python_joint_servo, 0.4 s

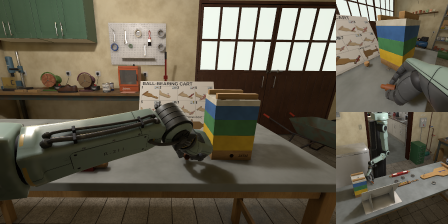R joints 64 -15 107 28 -50 11, 377 -318 41, 55 17 -82, 30 -96 0, 6, tips 20 39 148, 21 76 150, 8 53 80, -13 49 71. Torso joints 772. Camera -97 -208 325, 96 -9 -26, -9 -100 1
arm.servo_j([1.115, -0.264, 1.868, 0.489, -0.872, 0.192])
arm.gripper.move(0.006)
arm.move_thumb(0.020, 0.039, 0.148)
arm.move_index(0.021, 0.076, 0.150)
arm.move_middle(0.008, 0.053, 0.080)
arm.move_ring(-0.013, 0.049, 0.071)
torso.move(0.772)

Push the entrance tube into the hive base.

arm.servo_j([1.128, -0.265, 1.879, 0.494, -0.885, 0.186])
arm.gripper.move(0.000)
arm.move_thumb(0.021, 0.053, 0.144)
arm.move_index(0.023, 0.061, 0.146)
arm.move_middle(0.008, 0.054, 0.077)
arm.move_ring(-0.013, 0.050, 0.069)
